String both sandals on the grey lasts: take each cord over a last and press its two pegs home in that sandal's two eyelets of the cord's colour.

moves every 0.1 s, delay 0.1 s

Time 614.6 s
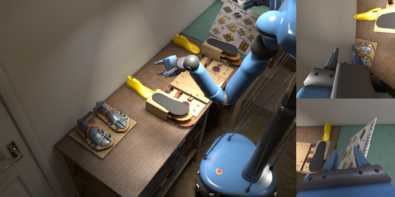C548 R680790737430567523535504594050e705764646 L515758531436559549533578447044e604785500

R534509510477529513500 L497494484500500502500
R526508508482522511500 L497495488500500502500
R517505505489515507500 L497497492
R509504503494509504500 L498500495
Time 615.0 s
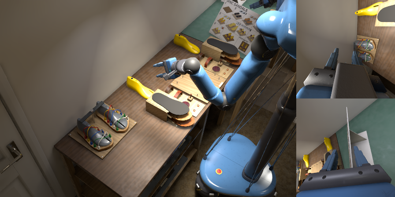C548 R696794742428562531565546561050e712761648 L514755523434557548530579447044e602784498

R504503501497504502500 L499501497
hold
R501501500499501500500
hold
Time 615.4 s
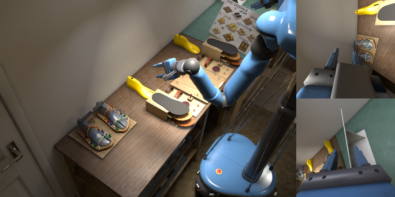C548 R698795742428561533567550555050e713760647 L513755522434558548530579447044e601784497

hold
hold
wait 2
R494507506501498500493
R487514512
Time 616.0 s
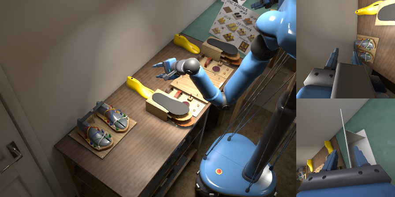C548 R698795742428561533568550554050e713760647 L513755522434558548530579447044e601784497

R482518514500498500500
R480519512
R482517510500499500494
R485514507500500500494
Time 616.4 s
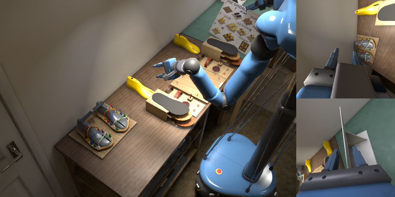C548 R690803748427561531566550556040e711755653 L513755522434558548530579447044e601784497

R491508504500500499494 L500501499500500501500
R496504502500500499494
R499502500500500500494
hold
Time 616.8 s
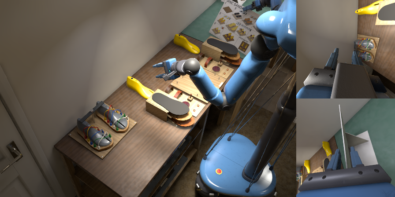C548 R686805750427561531566550556028e709752656 L513755522434557548529579447044e602784497

hold
R500501500500500500494
hold
R500501500500500500494
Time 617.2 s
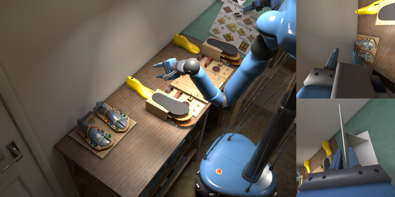C548 R686806750427561531566550556022e709752656 L513755522434557548529579447044e602784497

hold
R500501500500500500494
hold
R500501500500500500497
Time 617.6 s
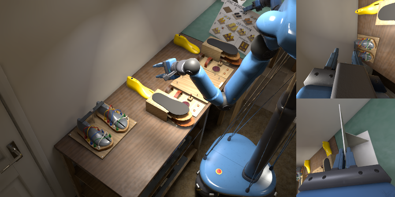C548 R686806750427561531566550556010e709752656 L513755522434557548529579447044e602784497

hold
R500501500500500500497
hold
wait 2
R500496501
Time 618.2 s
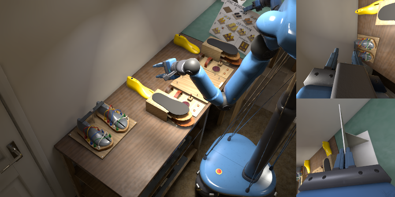C548 R686806750427561531566550556007e709752656 L513755522434557548529579447044e602784497

R500490501
R500479501
R501470500
R501457500
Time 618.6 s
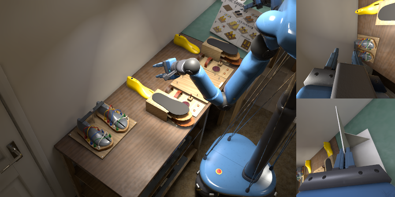C548 R686799750427562531566550556007e709753655 L513755523434557548529579447044e602784497

R500448498
R498441497501501501500
R496438496500503501500
R492437496500504501500
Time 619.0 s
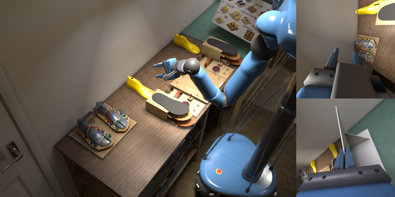C548 R686776749428562532567549556007e709754654 L513755522434557548529579447044e602784497

R486438495500504501500
R475443493500501501500
R464452490501497501500
R452475488501490501500
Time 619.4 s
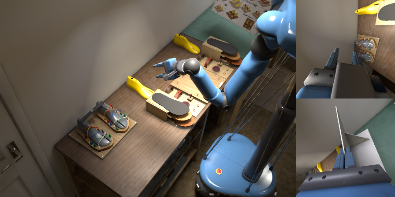C548 R678750747429562534569549553007e706752657 L513755522434557548529579447044e602784497

R443497487500483501500 L500501500
R441515486500480501500
R444526485500480501500
R447532483499480500500
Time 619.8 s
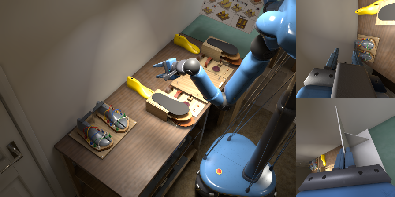C548 R653750741423561516553549569007e696750660 L513755522434557548529579447044e602784497

R449531480499481500500
R449529476500482501500
R449526472500482501500
R450520468500484500500
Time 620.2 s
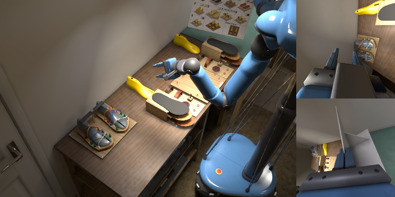C548 R630764731421561493531550581007e685750659 L513755523434557548529579447044e602784497

R450514464500486499500
R451509461499488500500
R452504459499488500500
R453501457500488500500
